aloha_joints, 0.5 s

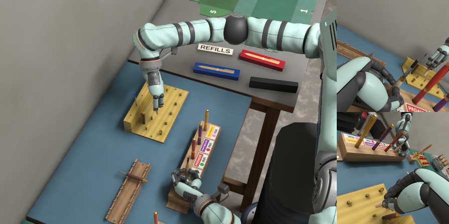R joints 82 33 -47 62 138 -109 -33, 563 -53 948, 0 0 -100, -37 93 0, 0, tips 14 34 105, 17 44 105, 3 49 106. L joints 14 64 -33 131 4 -18 142, 433 130 913, 17 -96 -23, -98 -18 2, 0, tips 15 -29 90, 16 -47 91, 5 -37 54. Torso joints 205. Base. Camera 319 777 1999, 15 -60 -78, -97 -24 0
[0.249, 1.125, -0.568, 2.291, 0.069, -0.313, 2.477, 0.01, 0.015, -0.029, 0.090, 0.016, -0.047, 0.091, 0.005, -0.037, 0.054, 1.428, 0.570, -0.818, 1.090, 2.411, -1.894, -0.579, 0.00, 0.014, 0.034, 0.105, 0.017, 0.044, 0.105, 0.003, 0.049, 0.106, 0.205, 0.000, 0.000, 0.000]

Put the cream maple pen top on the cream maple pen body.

[0.248, 1.126, -0.568, 2.291, 0.069, -0.313, 2.477, 0.00, 0.015, -0.032, 0.089, 0.016, -0.043, 0.089, 0.005, -0.037, 0.054, 1.526, 0.625, -0.882, 1.439, 2.137, -1.551, 0.012, 0.00, 0.013, 0.039, 0.103, 0.017, 0.042, 0.104, 0.003, 0.045, 0.104, 0.205, 0.000, 0.000, 0.000]
